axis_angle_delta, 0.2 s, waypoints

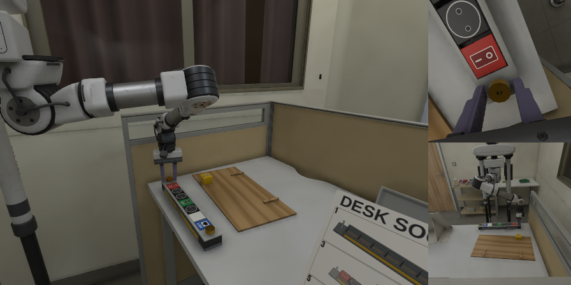R 591 215 58, 0 0 -100, -97 23 0, 36. Base. Camera 326 -648 480, 46 84 -29, 87 -49 -1

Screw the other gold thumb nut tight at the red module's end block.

position: 0.0 0.0 0.0; rotation: -0.08 -0.15 -0.99 0.1; gripper: 0.0
